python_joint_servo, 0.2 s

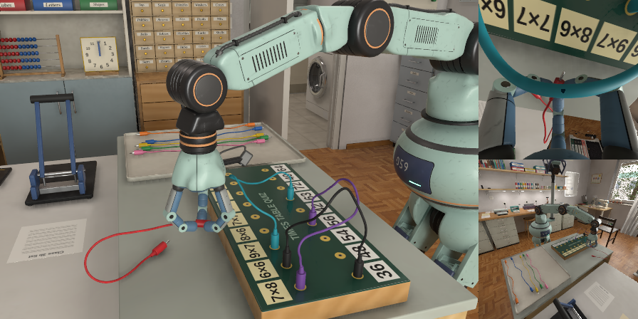R joints -17 70 33 -2 72 -57, 666 207 64, 1 -1 -100, 26 97 -1, 16, tips 0 -17 132, 13 8 132, -13 8 132. Torso joints 302. Base. Camera 762 819 436, -24 -90 -37, -97 26 0
arm.servo_j([-0.299, 1.218, 0.572, -0.043, 1.250, -0.999])
arm.gripper.move(0.016)
arm.move_thumb(0.000, -0.017, 0.132)
arm.move_index(0.013, 0.008, 0.132)
arm.move_middle(-0.013, 0.008, 0.132)
torso.move(0.302)
base.move(0.000, 0.000, 0.000)

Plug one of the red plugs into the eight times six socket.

arm.servo_j([-0.298, 1.257, 0.568, -0.044, 1.211, -0.999])
arm.gripper.move(0.012)
arm.move_thumb(0.000, -0.014, 0.131)
arm.move_index(0.013, 0.006, 0.132)
arm.move_middle(-0.011, 0.005, 0.130)
